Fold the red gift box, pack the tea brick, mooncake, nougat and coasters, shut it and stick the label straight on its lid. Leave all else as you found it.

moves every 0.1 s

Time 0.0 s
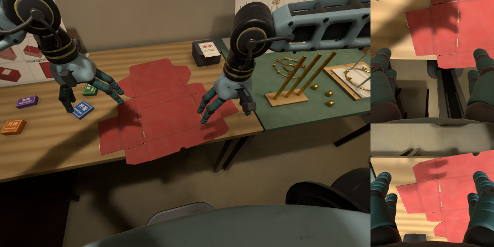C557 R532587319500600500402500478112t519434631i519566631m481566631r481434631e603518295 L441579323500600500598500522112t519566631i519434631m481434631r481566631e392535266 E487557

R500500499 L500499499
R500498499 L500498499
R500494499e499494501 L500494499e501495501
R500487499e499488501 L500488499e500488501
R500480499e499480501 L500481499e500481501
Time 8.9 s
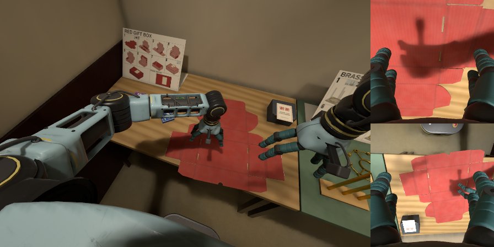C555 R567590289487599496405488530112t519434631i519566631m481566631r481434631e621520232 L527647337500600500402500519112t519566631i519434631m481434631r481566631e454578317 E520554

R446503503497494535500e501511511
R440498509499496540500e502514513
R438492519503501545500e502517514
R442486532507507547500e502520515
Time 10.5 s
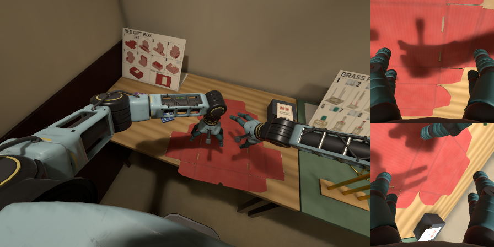C555 R563639338487585552463447577112t519434631i519566631m481566631r481434631e613556258 L527647337500600500402500519112t519566631i519434631m481434631r481566631e454578317 E520554

R512525480476472469500e483535510
R510512486479468477500e487531504
R510506489482467483500e489528501
R511503490483468488500e491524499
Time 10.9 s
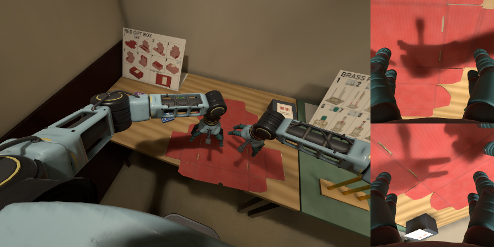C555 R568645333502596527427483566112t519434631i519566631m481566631r481434631e609566260 L527647337500600500402500519112t519566631i519434631m481434631r481566631e454578317 E520554

R511502490484469492500e492522498
R510501489486471495500e493519497
R509502489487474498500e494517496
R508502489489478500500e495514497
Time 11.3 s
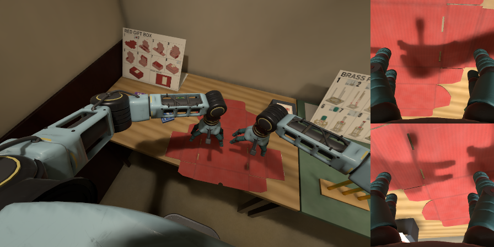C555 R571646329503599511408498539112t519434631i519566631m481566631r481434631e607573258 L527647337500600500402500519112t519566631i519434631m481434631r481566631e454578317 E520554

R507502489490482501500e495512498
R505501491492486501500e496509498
R503500493495490501500e496507499
R501500495497493501500
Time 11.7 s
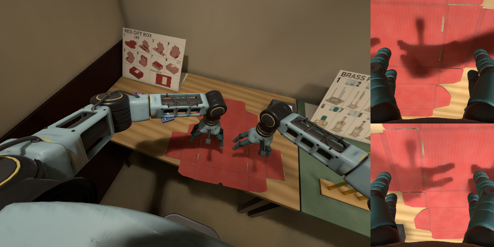C555 R573647326500600501402500522112t519434631i519566631m481566631r481434631e606576257 L527647337500600500402500519112t519566631i519434631m481434631r481566631e454578317 E520554

hold
hold
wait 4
R499498499
hold
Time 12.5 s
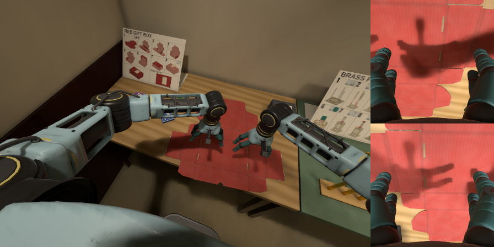C555 R573647325500600500402500519112t519434631i519566631m481566631r481434631e606577257 L527647337500600500402500519112t519566631i519434631m481434631r481566631e454578317 E520554

hold
hold
hold
B503501497
B508504491
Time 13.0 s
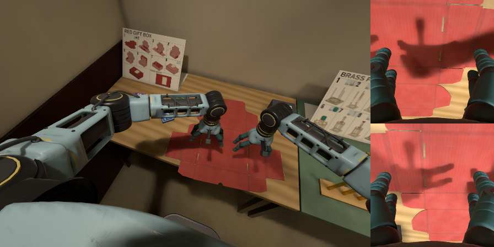C555 R573647325500600500402500519112t519434631i519566631m481566631r481434631e606577258 L527647337500600500402500519112t519566631i519434631m481434631r481566631e454578317 E520554

B511505489
B507503493
hold
hold
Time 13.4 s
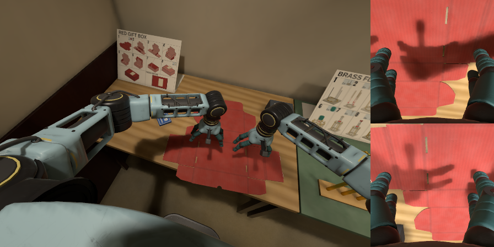C555 R573647324500600500402500519112t519434631i519566631m481566631r481434631e606577255 L527647336500600500402500519112t519566631i519434631m481434631r481566631e454578315 E520554

hold
hold
hold
hold
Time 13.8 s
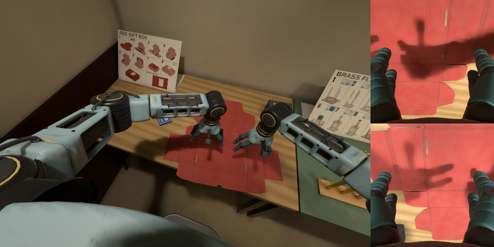C555 R573647325500600500402500519112t519434631i519566631m481566631r481434631e606577258 L527647337500600500402500519112t519566631i519434631m481434631r481566631e454578317 E520554

hold
hold
hold
R499518498 L499518498
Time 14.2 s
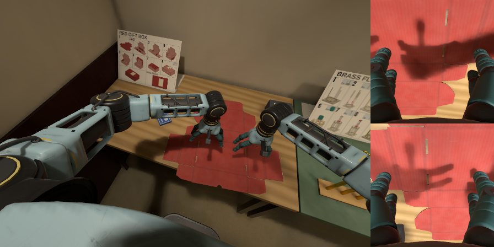C555 R573647325500600500402500519112t519434631i519566631m481566631r481434631e606577257 L527647337500600500402500519112t519566631i519434631m481434631r481566631e454578317 E520554

R499536498 L499536499
R499545498 L499545499
R500542498 L499542499
R500538498 L499537499
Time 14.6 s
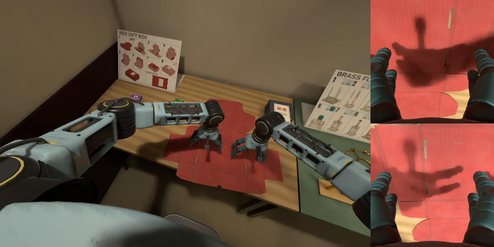C555 R573660325499600499402500519112t519434631i519566631m481566631r481434631e602582257 L527660337500600500402500519112t519566631i519434631m481434631r481566631e457583314 E520554

R499534498 L499533498
R499523498 L499523499
R499512499
hold
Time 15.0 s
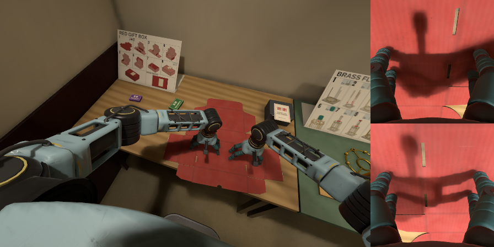C555 R573669325500600500402500519112t519434631i519566631m481566631r481434631e598585258 L527669337500600500402500519112t519566631i519434631m481434631r481566631e460586311 E520554

hold
hold
L499500499
R500500499 L499501499
R500502499 L499503499
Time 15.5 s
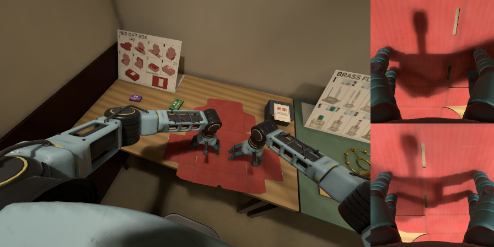C555 R573669325500600500402500519112t519434631i519566631m481566631r481434631e598585258 L527669337500600500402500519112t519566631i519434631m481434631r481566631e460586311 E520554

R500503499 L500503499
R499504500 L500504499
R499504500 L500504499
R499504499 L499504499
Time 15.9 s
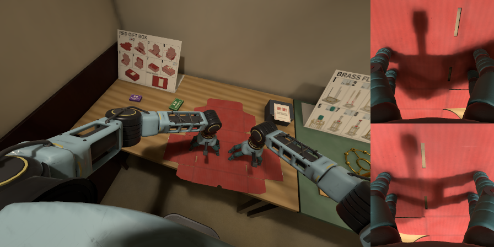C555 R573670325500600500402500519112t519434631i519566631m481566631r481434631e597586258 L527670337500600500402500519112t519566631i519434631m481434631r481566631e461587311 E520554

R499504499 L499504499
R499504499 L499504499
L499505499
R500503499 L499504499
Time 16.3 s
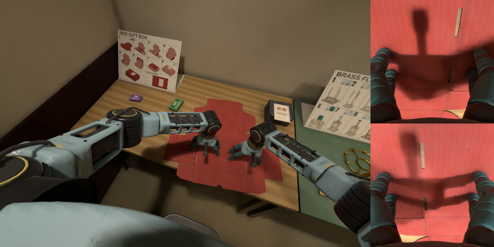C555 R573671326500600500402500519112t519433631i519566631m481566631r481433631e597586259 L527671337500600500402500519112t519566631i519433631m481434631r481566631e461587311 E520554

hold
hold
R495504486500502500500 L496504490500502500500
R491505472500505500500 L493504480500504500500
R487505461500506500500t500501501r500501501 L490504471500506500500
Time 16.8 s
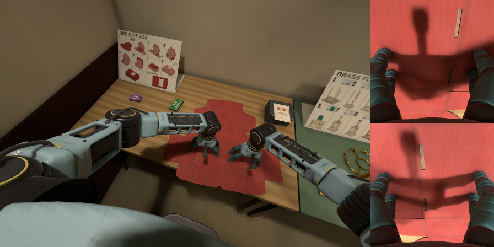C555 R572671322500600501402500521112t518433631i519566631m481566631r481433631e599586256 L527671335500600501402500521112t518567631i519433631m481433631r481567631e459588311 E520554

R485505456499507500500r500502501 L488504467499506500500i500501501m500501501
R485505455499506500500t501503501 L487504466499507500500i500502501
R485505455499506500500r500503501 L488504467499507500500t501498501m500502501r500498501
R485505456499506500500 L488504468499507500500i500503501
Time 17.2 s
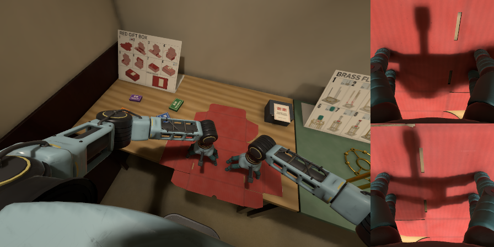C555 R568671311500600501404500527112t518433631i519567631m481567631r481433631e605588248 L524671326501600501404500527112t518567631i519433631m481433631r481567631e453589311 E520554

R486504458499506501500t501503501i500498501r500503501 L489504469499506501500
R490504469499505501500m500498501 L491504477499504501500t501497501i500503501r500497501
R494504481t501503501i500497501r500503501 L494504486m500502500
hold
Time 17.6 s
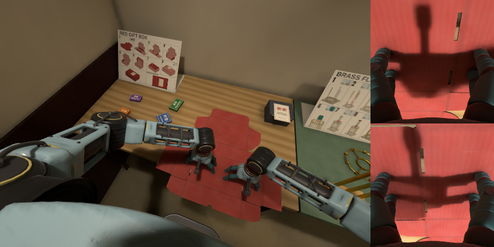C555 R564671299500600501406500533112t518433631i519568630m481567631r481433631e608589243 L521671318500600501406500533112t519567631i519433631m481433631r481567631e449590310 E520554

Rt501503501m500497501 Lt501497501i500504501m500503501r500497501
Ri500496502r500503501
L499504498500500500500m500504502
Li500505502r500496502
Rt501504502i500495502m500496502
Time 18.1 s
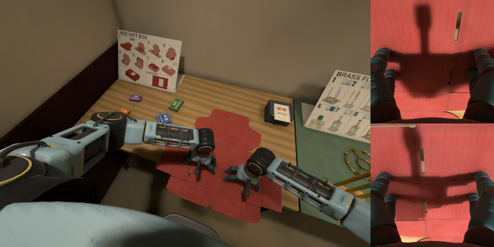C555 R564671299500600501406500534112t518434631i519568631m481567631r481433631e608589242 L521671317500600501406500534112t519567631i519433630m481433631r481567631e449590310 E520554

R499497496500500500500t500514501i500486501m500486501r500514501 L498505498t500496502m500504502
R498484494501500499500t500513500r500513500 L498507498m500505502
R494481484506500497500i500488500m500488500r500512500 L498508498i500505503
R486487466512500495500t500510499i500490499m500490499r500510499 Lr500495502
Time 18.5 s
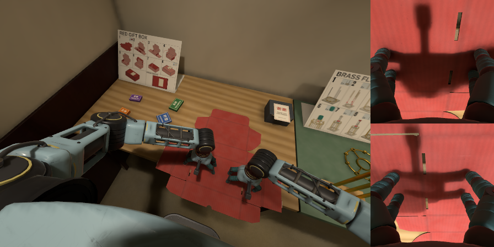C555 R563668297502600503406500533093t519446631i519555632m481555632r481445631e610588241 L520671318500600501406500534112t518567631i519433631m481433631r481567631e449590310 E520554

R478499448517499494500t500512500i500490499m500490499r500511500e511503467 Li500506503
R473507437519499494500t500512500i500489500m500489500r500512500e506509463
R470509434520500494500t500512500i500488500m500489500r500512500e500514462 Lt501495502r500494502
R470510434520500494500t500506500i500488500m500488500r500511500e493518463
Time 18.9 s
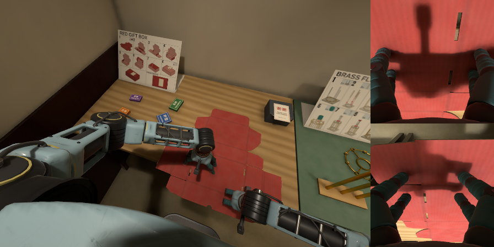C555 R556669279509597523406501533069t519459631i519544631m481544631r481457631e613590230 L521671318500600500406500534112t518567631i519433631m481433631r481567631e449590311 E520554

R470510436521500494500t500505500i500490500r500505500e487521464 L498508498i500507502
R470512436521500493500t500504500i500495500m500495500r500505500e480525466 Lm500505502r500494502
R472517448522500493500t500504500i500494500m500495500r500506500e473528473 Lt500494502
R476525470523500492500t500514498i500481496m500481496r500521496 Lm500506502
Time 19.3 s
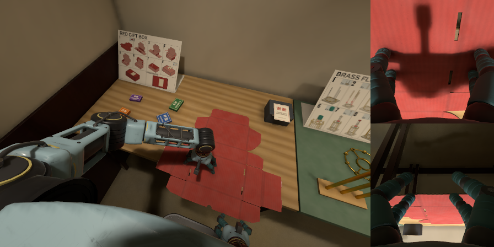C554 R546674257518586548406501534052t519466631i519534631m481534631r481466631e607598219 L521671318500600501406500534112t519567631i519433631m481433631r481567631e449590311 E520554

R481530493523499492500t500521495i500469491m500468491r500532491 Li500507502r500493502
R487532513522499493500t500498500i500503500m500502500r500497500
R493522525518499494500 Lt501494502
R499505530
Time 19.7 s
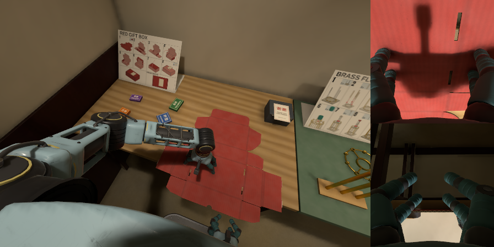C555 R542683262524570567406500533043t519469631i519528630m481528630r481472630e596606217 L521671318500600501406500534112t518567631i519433630m481433631r481567630e449590311 E520554

R502487527504500499500 Li500508503r500493503
R503472518498500501500 Lm500507502
R503465513493500502500e519487507 Lt501493502
R504461515489500504500m500502500e522484510
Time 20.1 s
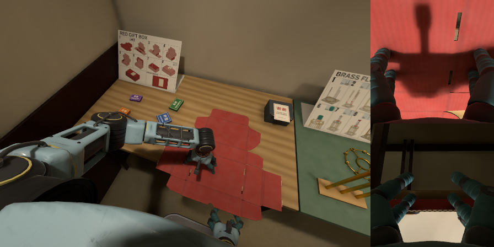C554 R543675267523572565406500533052t519466631i519534631m481532631r481466631e598605220 L521671318500600501406500533112t519566631i519433630m481434631r481567631e449590311 E520554

R506462521486500505500m500503500
R508464525483500506500 Li500509503r500492503
R510470530480500507500
R511477535478500507500 Lt500494503i500509504m500507503
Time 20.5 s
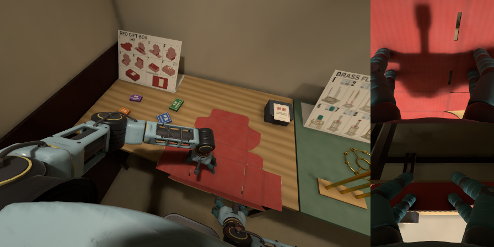C554 R546664275518585549406500533052t519466631i519534631m481533631r481466631e605599224 L521671318500600501406500533112t519566631i519433630m481433630r481567631e449590311 E520554

R512484537478500508500m500503501
R511492537479500508500m500503501 Li500510504r500492503
R510498534481500508500
R508502529484501506500 Lt500493502m500507503r500492503
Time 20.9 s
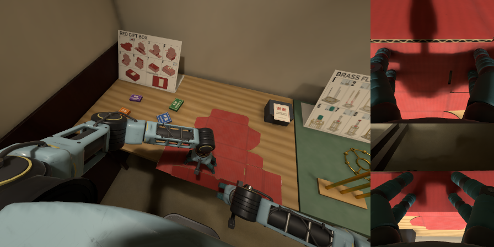C555 R549662285510596527405501532052t519466631i519534631m481534631r481466631e608594232 L521671318500600501406500533112t519566631i519433631m481434631r481566631e449590311 E520554

R506503521488501505500
hold
Lm500508503
R501500504 Li500511504
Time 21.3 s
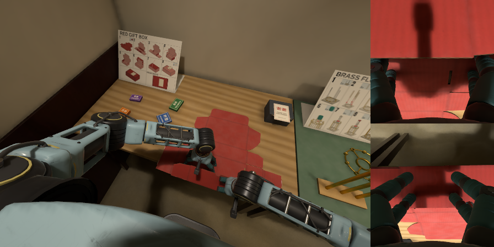C554 R550663288507598520405500533052t519466631i519534631m481535631r481466631e608593235 L521671318500600501406500533112t518566631i519433631m481433631r481566631e449590311 E520554

Lr500492503
hold
R500500501501501499500t500494500i500506500m500508500r500494500 Li500511503
R497498490506501497500t500482500i500518500m500522499r500482500
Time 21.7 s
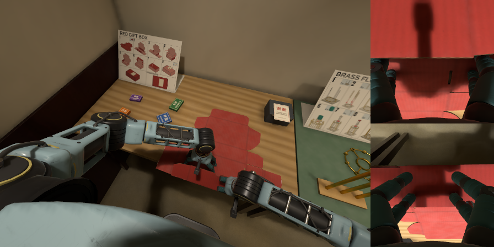C554 R550663288507598521406500533057t519463631i519536631m481536631r481464631e608593235 L521671318501600501406500533112t519566631i519433631m481434631r481566631e449590311 E520554

R492494477512501495500t500471500i500529500m500538496r500471500 Lm500508502
R487493465514500495500t500474500i500527500m500541493r500473500 Li500511503
R485495458513500495500m500533491e500506479 Lr500491503
R485498456510500497500m500515495
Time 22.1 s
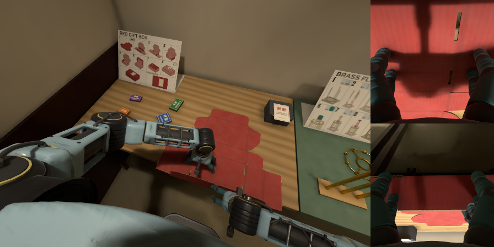C555 R546661278513593535406500533112t519435631i519564631m481578626r481435631e608595229 L521671318500600501406500533112t519566631i519434631m481434631r481567631e449590311 E520554

R489502457506500498500m500496503 Li500511504
R504503462502500500500m500488506 Lt500493503m500508503
R519503468499500502500m500487506
R533502476497500503500 Li500512504r500491503
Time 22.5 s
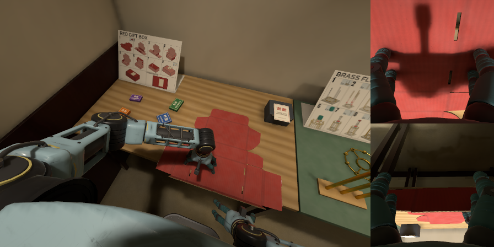C555 R549662265512592538406499533112t519434631i519566631m481569630r481434631e611594221 L521672318500600501406500533112t519566631i519433631m481434631r481566631e449590311 E520554

R541501482495500504500
R544501485494500504500
R544501486494500504500
R544501486495500504500 Lm500508503r500490502
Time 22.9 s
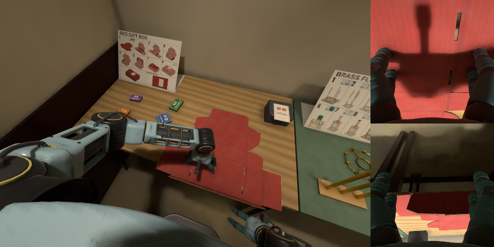C555 R563663260507595532406496533112t519434631i519566631m481566631r481434631e620581212 L521672318500600501406500533112t519566631i519434631m481434631r481566631e449590311 E520554

R544501485495500505500
R544500486495500505500
R545500486495500504500 Li500512504
R544501486495500504500 Lr500492503
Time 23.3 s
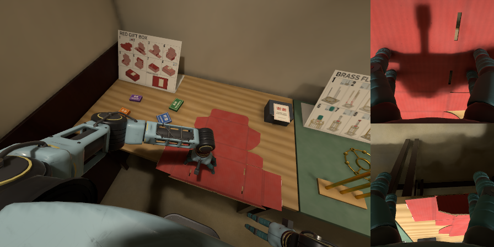C555 R576663255503596527406493533112t519434631i519566631m481566631r481434631e625566203 L521672318500600501406500533112t519566631i519434631m481434631r481564631e449590311 E520554

R542501487495500504500 Lm500508503r500493503
R530500491
Lr500494503
hold
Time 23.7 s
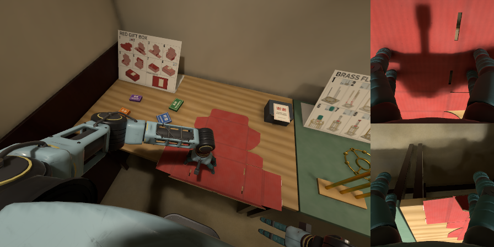C554 R587663252499597523406491533112t519434631i519566631m481566631r481434631e626558199 L521672318500600501406500533112t519567631i519434631m481434631r481565631e449590311 E520554

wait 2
R499500500 Lr500494502
Lt500492502m500507503
R499501500
Lr500495502
Lm500507502
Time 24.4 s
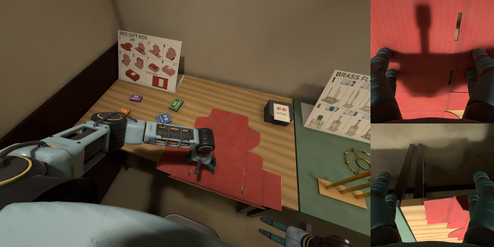C554 R588663252499597523406491533112t519434631i519566631m481566631r481434631e626558199 L521671318501600501406500533112t519565631i519434631m481434632r481565632e449590311 E520554

Li500511504
R498500500
Lm500506502r500496501
Lt501494502
R499500502499499500500 Li500510503
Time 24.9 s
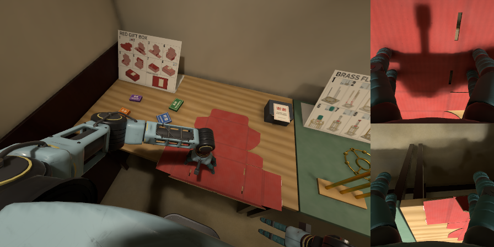C555 R587663252499597523406491533112t519434631i519566631m481566631r481434631e626558199 L521671318501600501406500533112t519565631i519434631m481435631r481565631e449590311 E520554

R497503512497499501500 Lt500495502
R496506524495498501500
R499506535494498502500 Lm500505502
R503504540493499502500 Lt500495502
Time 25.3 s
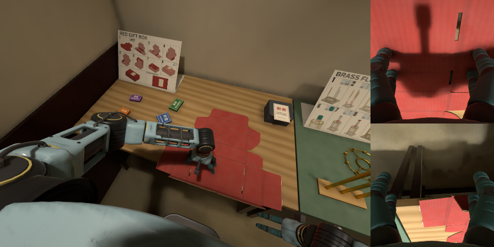C554 R587665258497598518406492532112t519434631i519566631m481566631r481434631e626562203 L521672318501600501406500533112t519565631i519435631m481435631r481565631e449590311 E520554

R506502543493499502500 Lr500497502
R504502544494499502500e499516533
R499502543495499502500
R492503540495500502500 Lt500496502i500509503r500497501
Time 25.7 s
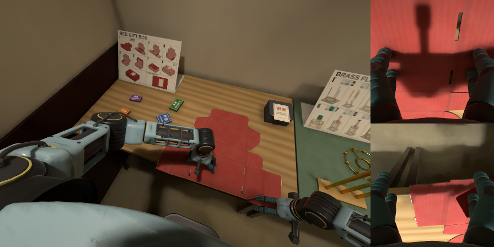C554 R588666272495599511405491531112t519434631i519566631m481566631r481434631e625568214 L521672318501600501406500533112t519565631i519435631m481435632r481566632e449590311 E520554

R485502536495500502500
R479502531495500501500 Lm500504501
R474502525495500501500
R472501519m500502499 Li500508503
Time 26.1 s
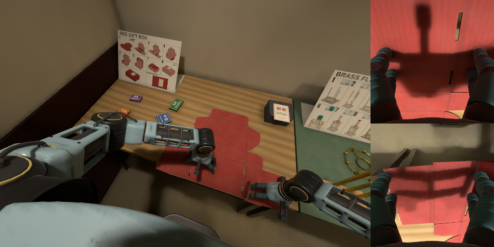C555 R584667282493600505406491532112t519434631i519566631m481565632r481434631e622575225 L521672318500600501406500533112t519566631i519435631m481435631r481566631e449590311 E520554

R471501513498500501500
R470500508m500501500 Lr500497501
R472500502i500506498
R475500497i500506498 Li500508502m500503501
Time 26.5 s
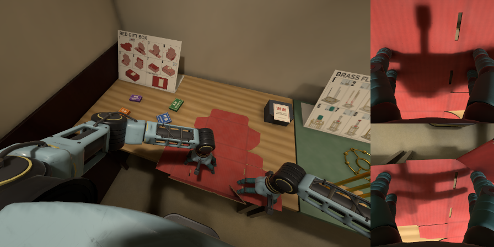C555 R573668286492600503406491532112t519434631i519563632m481567631r481434631e619579230 L521672318500600500406500533112t519566632i519434631m481435631r481566631e449590310 E520554

R483500496i500506498
R492500499
R501499507i500503498
R508499515 Lt500496501r500498501
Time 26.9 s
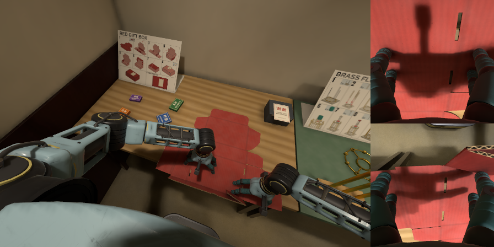C555 R570668286492600503406491532112t519434631i519568631m481567631r481434631e619580231 L521672318500600501406500533112t519566632i519435631m481434631r481566631e449590310 E520554

R513499522 Li500507503
R516499525i500499500
R518498526501500501500 Lm500503502
R520496527501500502500i500498501
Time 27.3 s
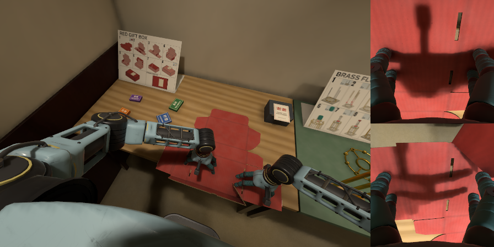C555 R575667293491600503406491532112t519434631i519568630m481567631r481434631e618580234 L521672318500600501406500533112t519565631i519434631m481434631r481566631e449590310 E520554

R522496528501500503500i500498501e500494510 Lt500497501r500498500
R522496527501500504500
R516497519 Lm500503501
hold
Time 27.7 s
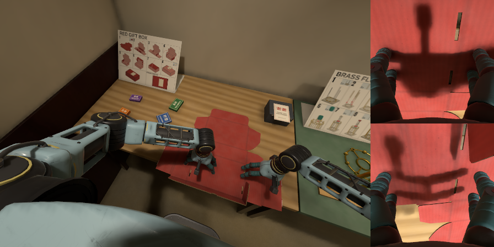C555 R582666302487599504406486532112t519434631i519566631m481567631r481434631e618578237 L521672318501600501406500533112t519566631i519434631m481434631r481565631e449590310 E520554

R502498504501500500500 Lr500499501
R500499501
Lt501498501
hold
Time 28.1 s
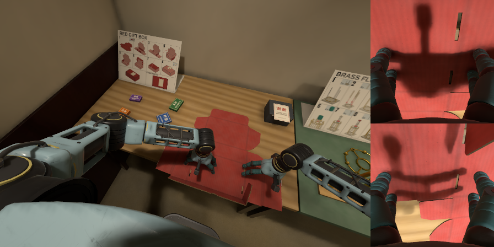C555 R583666303487599504406486532112t519434631i519566631m481567631r481434631e618578238 L521672318501600501406500533112t519566631i519434631m481434631r481566631e449590310 E520554

R499499500t500503500i500495500m500496500r500504500 L497508498
R499488500t500512500i500487501m500488500r500512500 L498501500
R499473500501500500500t500512500i500487500 L499494501499499501500i500507502
R503466503504499504500t500511500i500488500m500490500r500511500 L496491493
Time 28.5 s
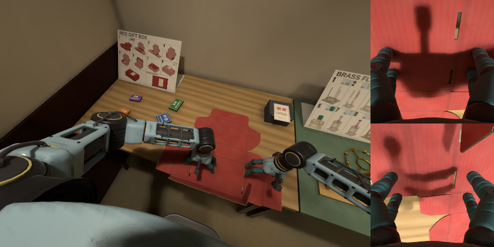C555 R583662303487599505406486532097t519444631i519557632m481558632r481442632e619576236 L521671318500600500406500533112t519565631i519436632m481435632r481565631e449590310 E520554

R508468507508498509500t500511499i500489499m500490499r500511499 L492490479500498500500t500498501i500505501m500502500
R513477511512497513500t500511500i500489500m500490500r500511500 L489493467t499501500i500498500m500499500r500501500e487500499
R515485513514497516500t500511500i500488500m500490500r500511500 L487498461t499502499i500494498m500498499
R516492514515497516500t500512500i500488500m500489500r500512500 L489505468
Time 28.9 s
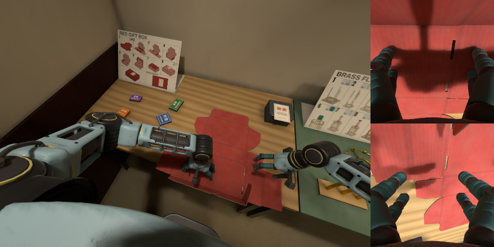C555 R586653306474595515408471526072t519456631i519544631m481547631r481454631e622573230 L518669309500600500405500531110t519565632i519438633m481435632r481565632e445590310 E520554

R517496514516498516500t500506500i500490500m500489500r500511500 L493511480
R516498515516498516500t500505500i500495500m500490500r500504500 L496511491503500499500i500498499
R516499514516498516500t500503500i500496500m500496500r500505500 L498508496506500498500m500499500
R516499514516498516500t500501500i500498500r500502500 L498504496510500497500
